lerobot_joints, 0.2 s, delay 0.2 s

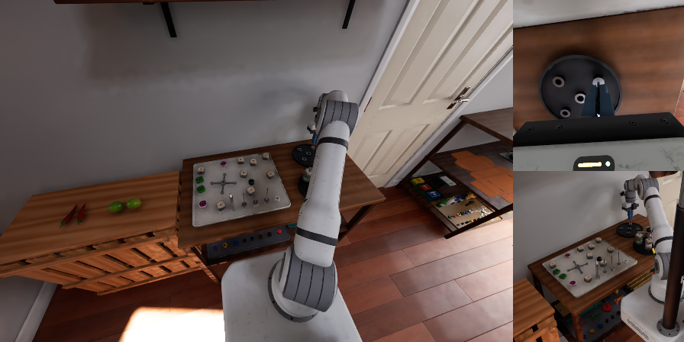R joints 30 54 59 0 67 -29, 669 -346 932, 0 0 -100, 0 -100 0, 3. Torso joints 497. Base. Camera 0 133 1527, 65 -14 -74, -22 -98 0
{"j1.pos": 29.6, "j2.pos": 54.5, "j3.pos": 59.2, "j4.pos": -0.2, "j5.pos": 66.6, "j6.pos": -29.4, "grip.pos": 3, "t1.pos": 497.3, "forward.pos": 0.0, "left.pos": 0.0, "turn_left.pos": 0.0}

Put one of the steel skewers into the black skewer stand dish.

{"j1.pos": 29.6, "j2.pos": 55.7, "j3.pos": 59.2, "j4.pos": -0.2, "j5.pos": 65.5, "j6.pos": -29.4, "grip.pos": 0, "t1.pos": 496.7, "forward.pos": 0.3, "left.pos": 0.0, "turn_left.pos": 0.0}
